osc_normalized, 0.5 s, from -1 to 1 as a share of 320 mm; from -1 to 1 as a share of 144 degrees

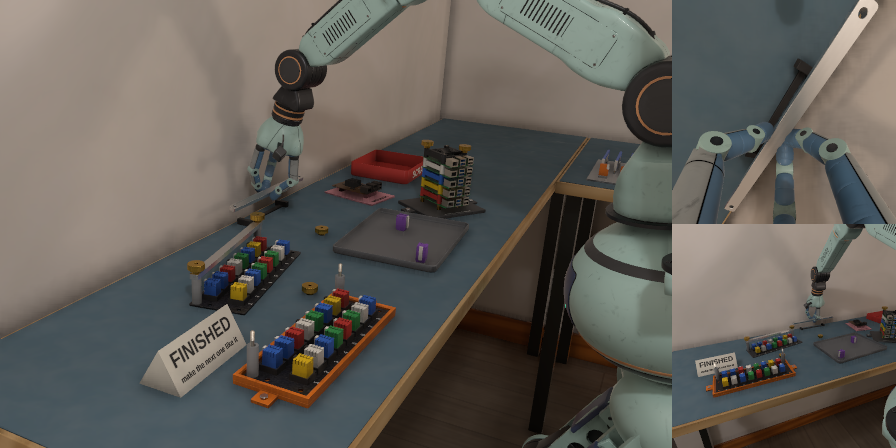R 665 -32 57, 29 0 -96, 96 0 29, 7, tips 0 -20 147, 5 5 147, -6 5 146. Base. Camera -42 1105 465, 41 -85 -34, -89 -45 5

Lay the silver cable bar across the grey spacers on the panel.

[0.000, 0.001, 0.043, 0.000, 0.000, 0.000, 1.00, 0.000, 0.000, 0.000, 0.000, 0.000, 0.000, 0.000, 0.000, 0.000, 0.000, 0.000, 0.000]
